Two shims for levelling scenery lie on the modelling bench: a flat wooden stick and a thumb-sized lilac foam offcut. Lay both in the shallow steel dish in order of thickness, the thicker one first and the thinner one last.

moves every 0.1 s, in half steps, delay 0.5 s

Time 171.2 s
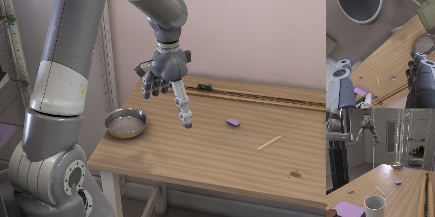C534 R502712568500600500452500588152t500408676i530590678m500590678r470590678e467586495

hold
R500504500
R500514500e500514500
R500528500e499530498
R500540500e500540500
R500548500e502544504
R500548500e502544504
R500546500e501542502
R500538500e499538498
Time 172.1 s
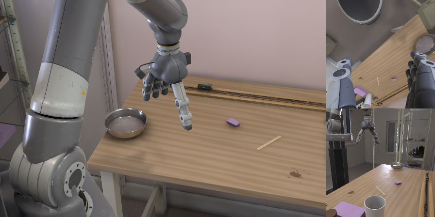C534 R502715568500600500452500588152t500408676i530590678m500590678r470590678e467589495

R501540497e500540500
R502540499e500540500
R500538500e499540498
R500538500e499540498
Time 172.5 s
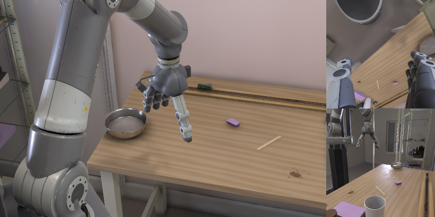C534 R502726568500600500452500588152t500408676i530590678m500590678r470590678e467599496

R499540498e500540500
R500538500e500538500
R500532500e499538498
R500522500e497532495
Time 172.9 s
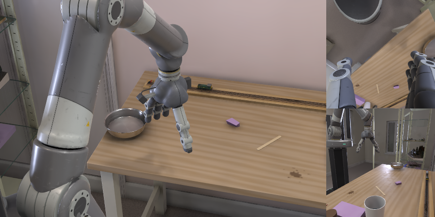C534 R503735568500600500452500588152t500408676i530590678m500590678r470590678e467607496

hold
hold
hold
hold
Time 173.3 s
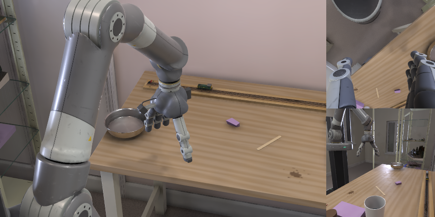C534 R502742568500600500452500588152t500408676i530590678m500590678r470590678e467614496

hold
hold
Ri500507497r500507497
Ri500517491r500517491
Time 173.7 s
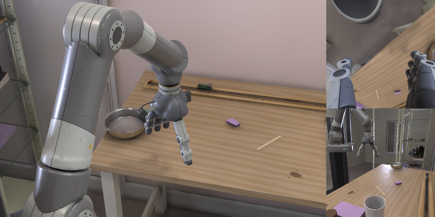C534 R502744568500600500452500588152t500408676i530590678m500590678r470590678e467618495

Ri500523487r500523487
Ri500522486r500522486
Ri500516489r500516489
Ri500511492r500511492
Ri500507494r500507494
hold
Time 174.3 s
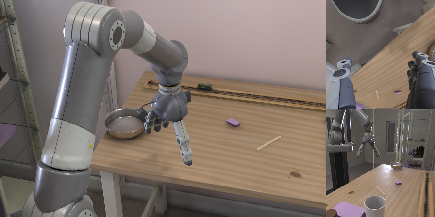C534 R502744568500600500452500588152t500408676i530597675m500590678r470597675e467618495

R504498503t500505500m500495500
R516496519501500497500t500512500m500488500
R530492539504498494500t500511500m500489500
R541494558505496491500t500510499m500490499
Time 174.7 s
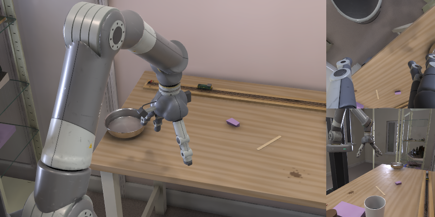C534 R502744568500600500452500588152t500407676i530623659m500590678r470623659e467618495

R551496569506494490500t500508499m500490499
R554500572506494490500t500507500m500489500
R554502572508494489500t500507500m500489500
R552502571508492489500t500507500m500495500
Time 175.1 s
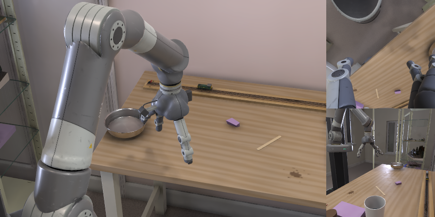C534 R505743571501600501452500588142t500416677i530624657m500581679r470624657e468619497

R553502572507492488500t500507500m500495500
R554504572507492488500t500508499
R553506572508492489500t500499500i500499501m500493500r500499501
R553508572510492489500t500507501i500497503m500481500r500497503
